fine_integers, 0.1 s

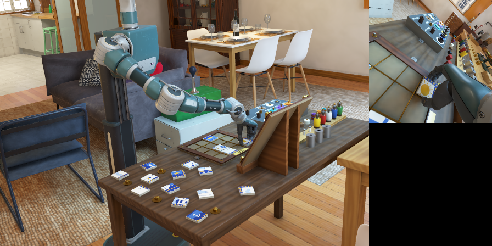R 487 241 813, 0 0 -100, 17 99 0, 50, tips 15 14 124, 24 79 125, 6 79 126, -10 42 56, -22 41 51. Base. Camera 1354 -1438 1605, -55 76 -34, 82 56 -7
48652,24109,81336,2612,31286,-12,5020,1462,1394,12445,2384,7936,12533,628,7893,12553,-1003,4228,5615,-2180,4141,5077,0,0,0

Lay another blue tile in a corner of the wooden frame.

48663,24185,81292,2681,31286,-11,3525,1512,2194,12395,2334,7586,12533,628,7443,12503,-1052,4178,5676,-2128,4101,5161,6,-9,-1
